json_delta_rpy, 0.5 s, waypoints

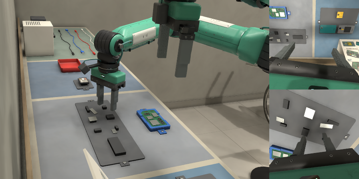R 583 -368 43, -1 0 -100, 64 -77 -1, 48. L 498 -61 297, 0 0 -100, 0 100 0, 110. Camera 701 462 469, -22 -89 -40, -97 21 8

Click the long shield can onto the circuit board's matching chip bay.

{"right": {"position": {"x": 37.1, "y": -22.8, "z": -11.9}, "rotation": {"roll": 0.2, "pitch": 0.1, "yaw": -16.4}}, "left": {"position": {"x": 0.0, "y": 0.1, "z": -0.1}, "rotation": {"roll": 0.0, "pitch": 0.1, "yaw": 0.0}}}
